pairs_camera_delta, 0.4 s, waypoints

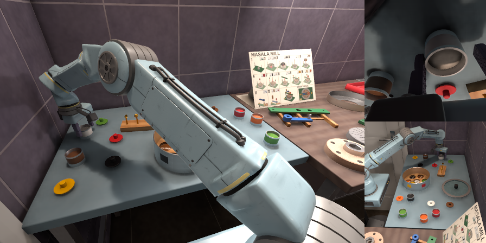R -379 41 621, 0 85 53, 15 -52 84, 60. Camera 402, 0 -85 -53

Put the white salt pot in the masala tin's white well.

position x=+0 y=+0 z=+0 rotation rx=+0.1 ry=-0.1 rz=+0.2 grip=-39
